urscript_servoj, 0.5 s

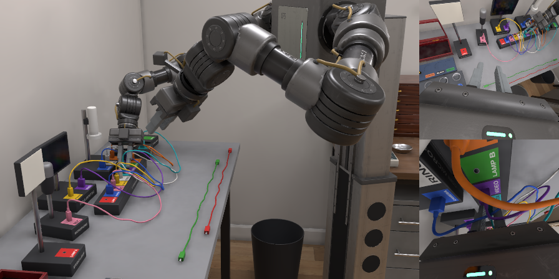R joints 54 35 -60 60 -63 3 27, 612 -253 65, 16 55 -82, -96 28 0, 17. L joints 60 59 -40 119 -72 -4 -89, 538 271 342, 45 -54 -71, -77 -64 0, 27. Torso joints 861. Base. Camera 623 1255 625, -19 -93 -31, -98 20 -2
servoj([0.9431, 0.6158, -1.0476, 1.0509, -1.1064, 0.0484, 0.4751]) # right
rq_move(216) # right
servoj([1.0412, 1.0353, -0.7050, 2.0825, -1.2568, -0.0768, -1.5483]) # left
rq_move(193) # left
set_torso([0.861])
set_base([0.000, 0.000, 0.0000])

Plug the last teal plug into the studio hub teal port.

servoj([0.9398, 0.5876, -1.0687, 0.9758, -1.0850, 0.0704, 0.4302]) # right
rq_move(255) # right
servoj([1.0456, 1.0266, -0.7091, 2.0689, -1.2607, -0.0779, -1.5542]) # left
